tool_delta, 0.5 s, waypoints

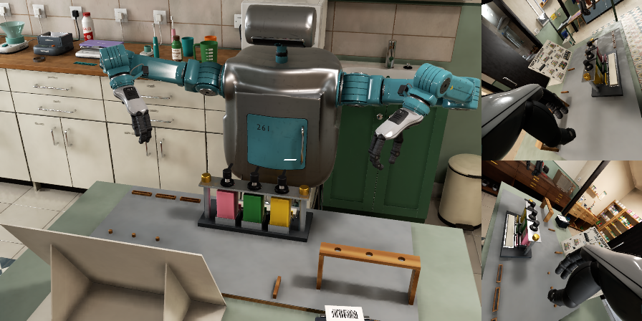R -280 581 1263, 1 100 1, 51 0 -86, 32, tips 15 23 124, 24 70 125, 6 70 125. L 357 580 1102, 0 100 0, 86 0 51, 31, tips 15 -24 124, 23 -69 126, 7 -70 125. Base. Camera 834, 0 46 89, 100 0 0

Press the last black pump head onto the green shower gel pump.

done
